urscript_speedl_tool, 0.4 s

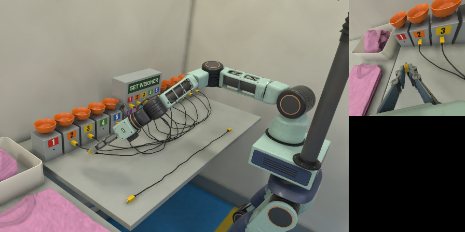R -228 606 937, -74 67 0, 17 19 97, 13. Camera 1518, 5 42 90, 99 -11 0

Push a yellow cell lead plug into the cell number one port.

speedl(in_tool([0.075, -0.036, 0.124, -0.43, 0.08, 0.54]), a=5)
rq_move(255)
